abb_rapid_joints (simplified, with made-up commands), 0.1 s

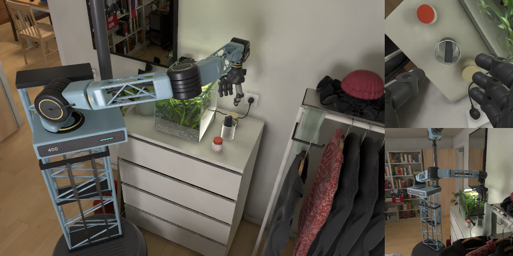R joints -62 75 79 71 -72 85 -54, -19 819 276, 0 -1 -100, -100 -9 0, 73, tips 0 -49 176, 30 47 178, 0 47 178, -30 47 179. Torso joints 822. Camera 1191 84 1159, -72 31 -62, 36 93 5
MoveAbsJ [-61.7,75.4,79.4,71.5,-72.3,85.3,-54.1], v10, fine, tool0;
g_MoveTo 73.0;
Set_thumb [0.0,-49.1,176.3];
Set_index [30.3,47.3,178.3];
Set_middle [0.0,47.2,178.1];
Set_ring [-30.3,46.9,178.5];
Set_torso [822.2];

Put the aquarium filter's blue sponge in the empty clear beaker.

MoveAbsJ [-61.8,75.1,79.5,71.2,-72.0,85.6,-54.3], v40, fine, tool0;
g_MoveTo 74.7;
Set_thumb [0.0,-50.1,176.3];
Set_index [30.3,47.8,178.3];
Set_middle [0.0,47.8,178.1];
Set_ring [-30.3,47.6,178.5];
